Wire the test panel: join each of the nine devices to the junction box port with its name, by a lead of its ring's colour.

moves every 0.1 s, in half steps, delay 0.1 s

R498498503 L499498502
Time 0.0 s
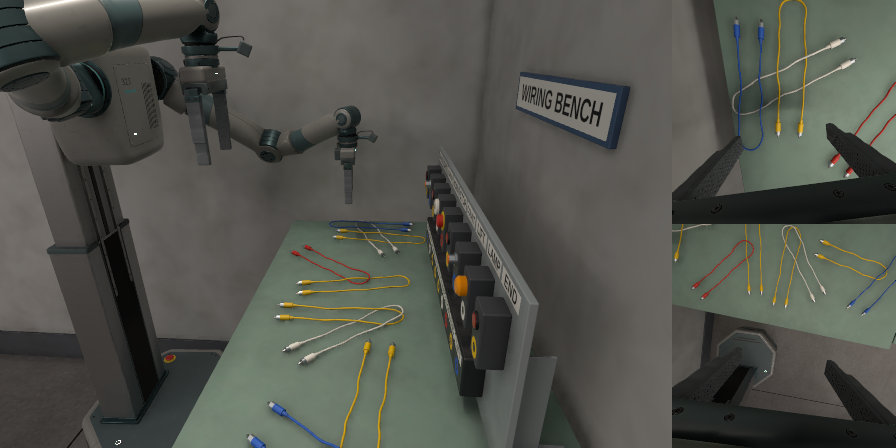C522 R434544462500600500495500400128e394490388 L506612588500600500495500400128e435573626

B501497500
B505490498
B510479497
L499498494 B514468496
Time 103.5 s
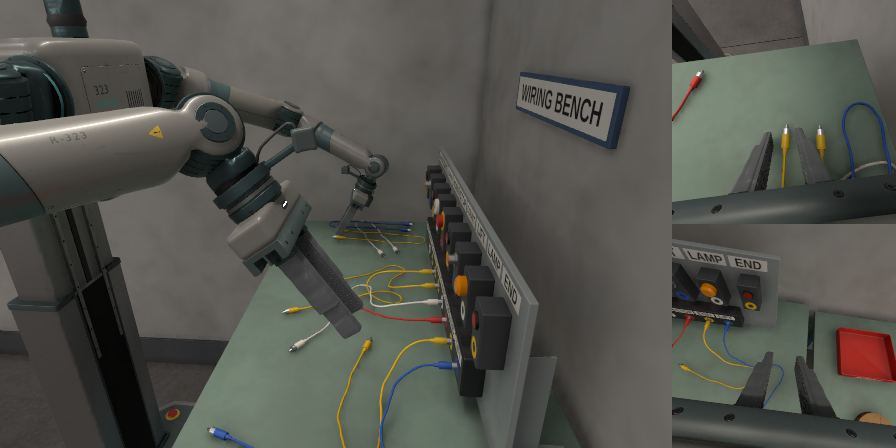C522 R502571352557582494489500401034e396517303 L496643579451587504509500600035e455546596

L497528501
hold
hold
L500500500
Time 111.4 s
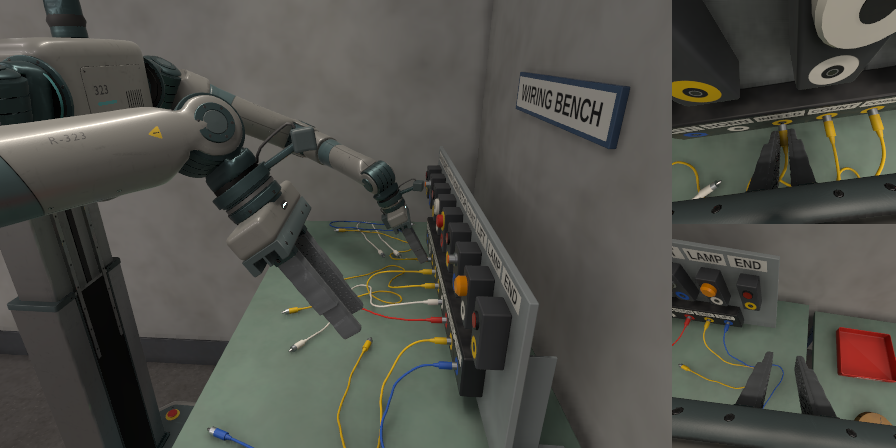C522 R501570352557582494489500401034e396517303 L556631503547588495489500401013e468557569

L530498498
hold
L526498500
hold
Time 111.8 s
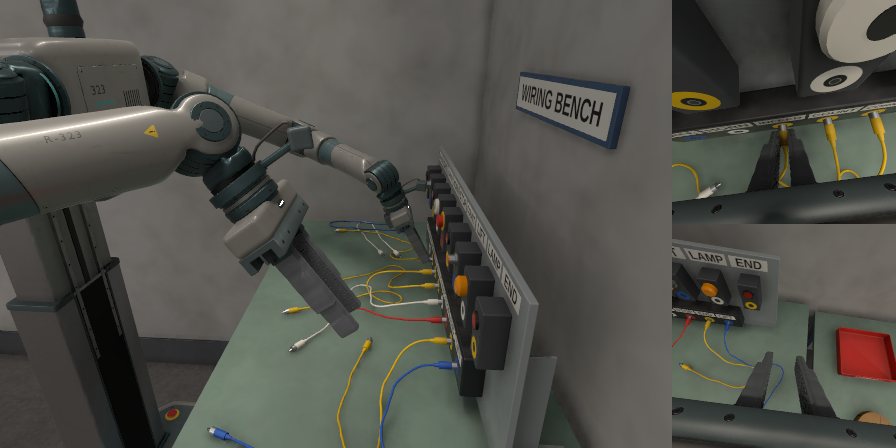C522 R501570352557582494489500401034e396517303 L556631503546589495489501401013e469556567

hold
hold
L511498502
L499498502e493500515
L496498502e492500516
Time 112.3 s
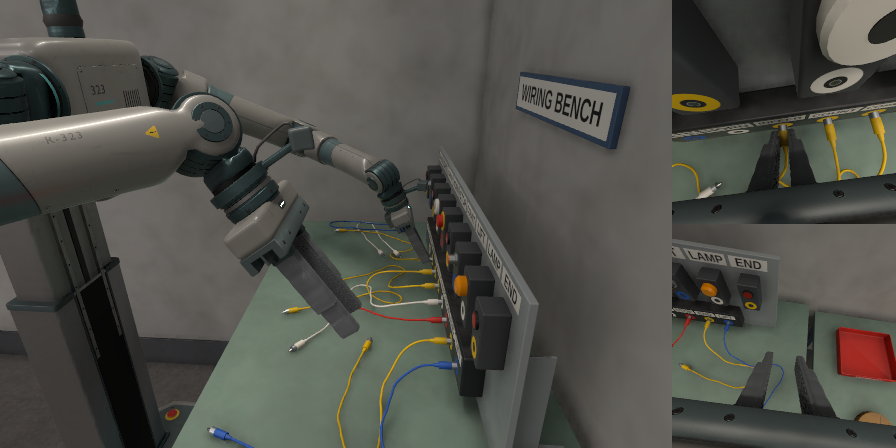C522 R501571352557582494489500401034e397517303 L557631503545589495489501401013e469556568

Le495500508
L497496501
hold
hold
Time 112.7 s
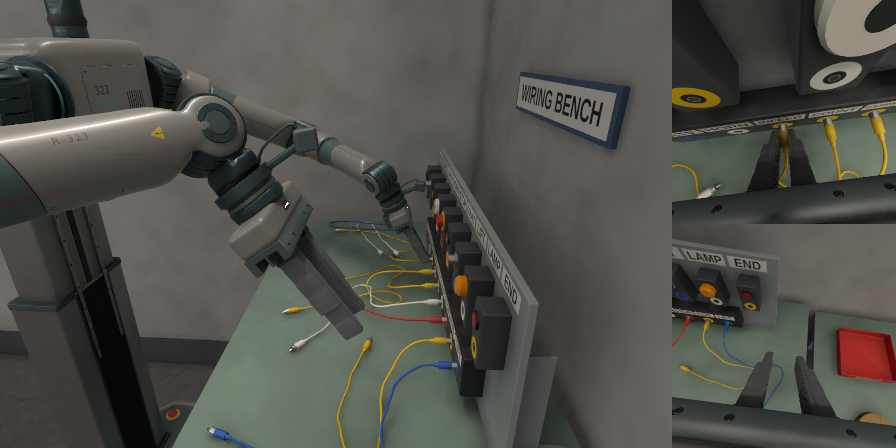C522 R502571352557582494489500401034e396517303 L556632503547588495489500401013e469556569

hold
L497496501498500499522
hold
hold
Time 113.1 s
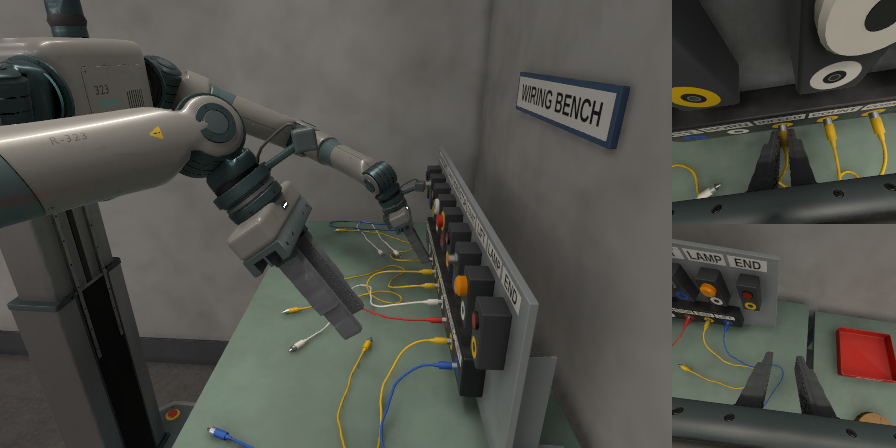C522 R502571352557582494489500401034e396517303 L556631503548588495489500401035e469556570

hold
L492486505500502500500
L480460509501504498500
L472438513499512497500
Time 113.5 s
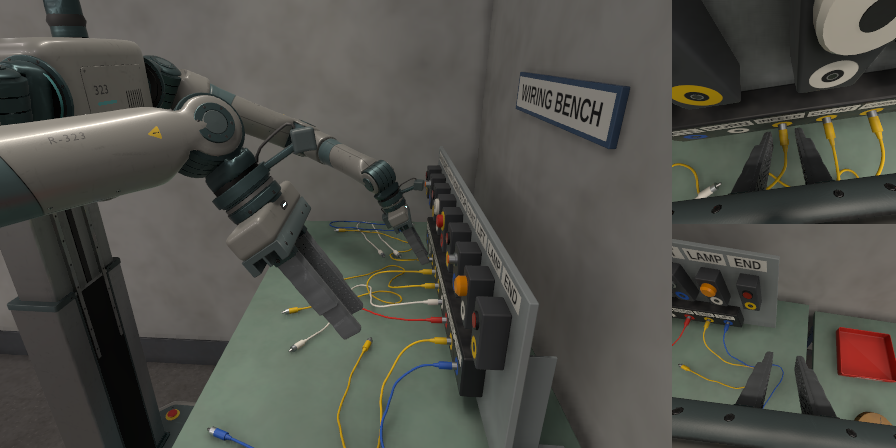C522 R502571352557582494489500401034e396517303 L555629503548588494488500401035e468555571

L470426521499526497500
L480432535498538496500
L492446549498544496500
L502466563498546496500e471456570
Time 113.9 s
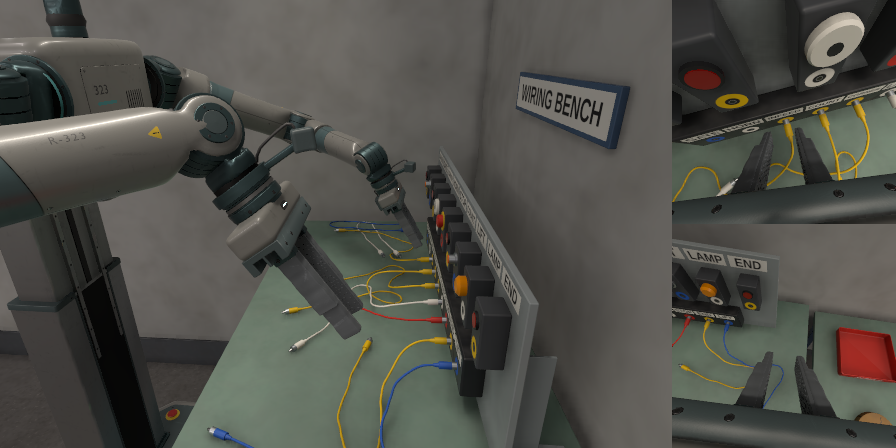C522 R501571352557582494489500401034e396517303 L552618508548586485470500405035e464549583

L508482572498546496500e471458562
L506496575498546496500
L497504574496546495500
L484510576496546495500
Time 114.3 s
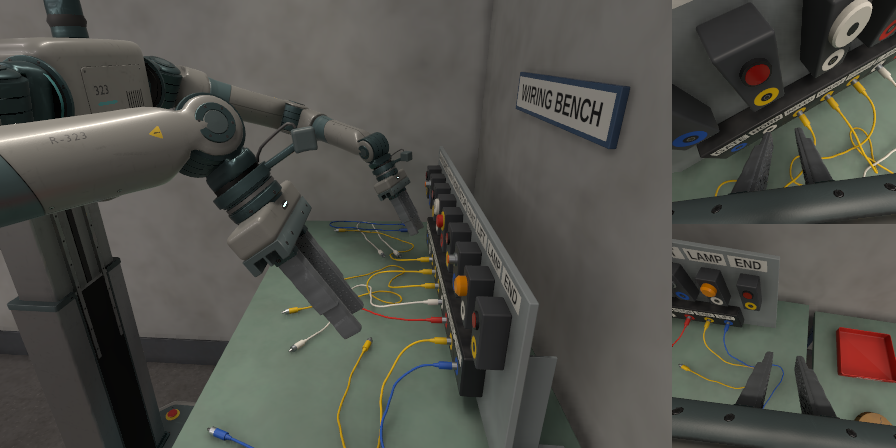C522 R502571352557582494489500401034e396517303 L553616520544585471445500417035e459543594

L474512574496546495500
L464514570496546495500
L457518565496546495500
L457526563496546495500
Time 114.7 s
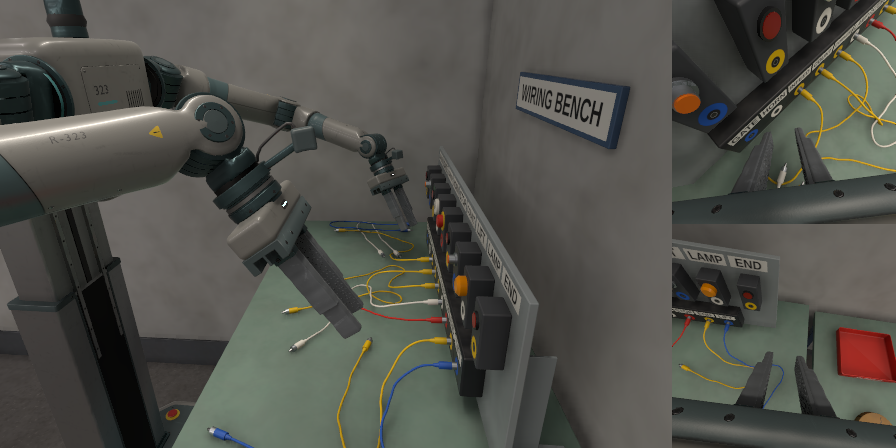C522 R501570352557582494489500401034e396517303 L547619533536583458424500435035e451542602

L457534558496546495500
L466548549495546497500
L478560538497546498500
L492562523497538498500
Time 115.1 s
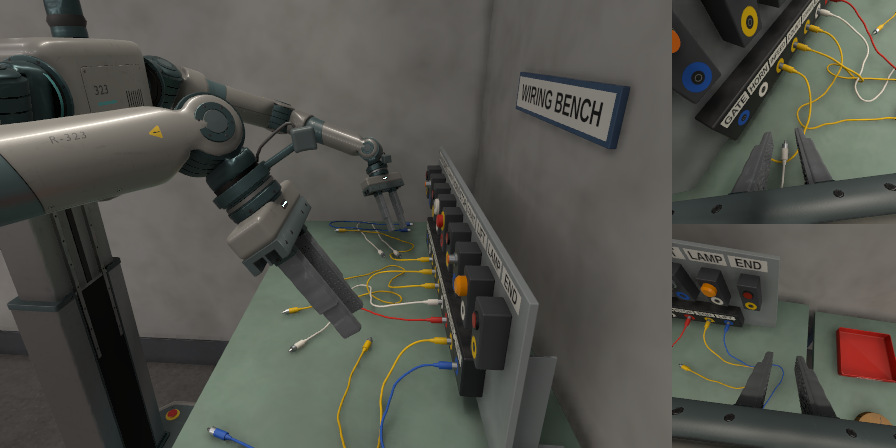C522 R501570352557582494489500401034e396517303 L542627542524582447410500457035e448546603

L504556512498524499500
L508542503498512499500
hold
L502508501
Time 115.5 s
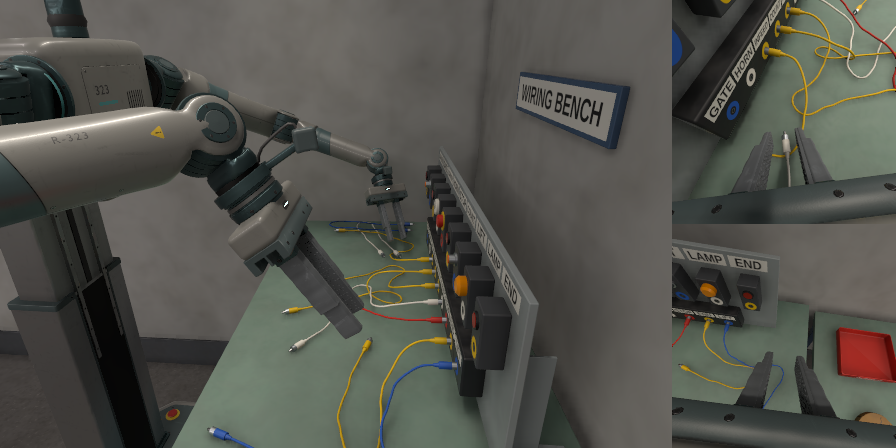C522 R502571352557582494489500401034e396517303 L543635543519581444405499468035e451552597

hold
hold
hold
hold
hold
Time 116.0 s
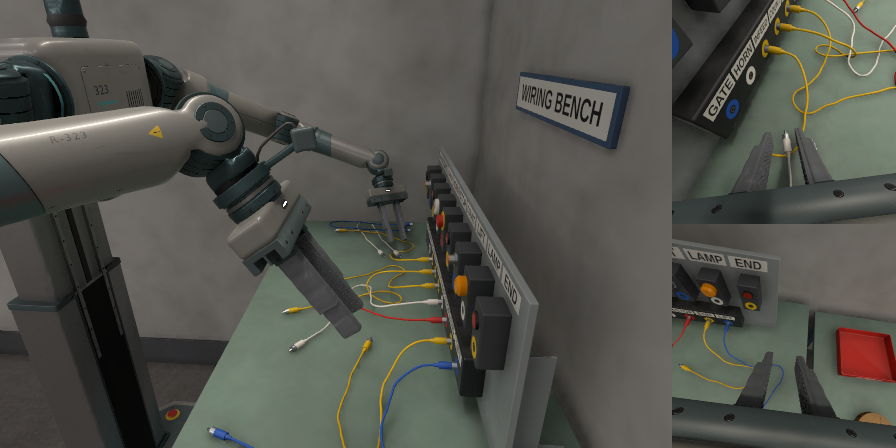C522 R502571352557582494489500401034e396517303 L543636543519581444405500468035e451552596

L497520498501500498486
L497540498
L497550498
L498544499500500500500e513520473
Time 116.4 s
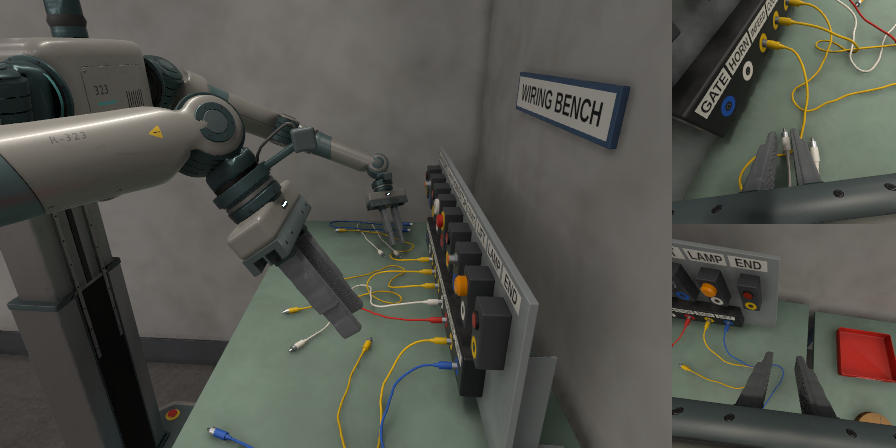C522 R501570352557582494489500401034e396517303 L543641543519581444405500468021e451555594

L497536501
L497526501
L496516499
hold
